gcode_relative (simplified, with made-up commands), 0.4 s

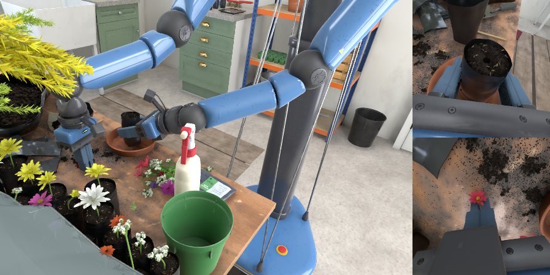R 622 -302 20, -1 9 -100, -98 -20 -1, 5. L 462 -313 59, 20 -89 -41, -98 -22 0, 56. Camera 950 281 518, -70 -46 -54, -58 81 7

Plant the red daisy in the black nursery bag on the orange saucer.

T1 G91 G1 X3.3 Y-0.5 Z38.7 A-3.6 B-7.9 C9.7 S6.8
T2 G91 G1 X0.0 Y0.0 Z0.0 A0.0 B0.0 C0.0 S55.2
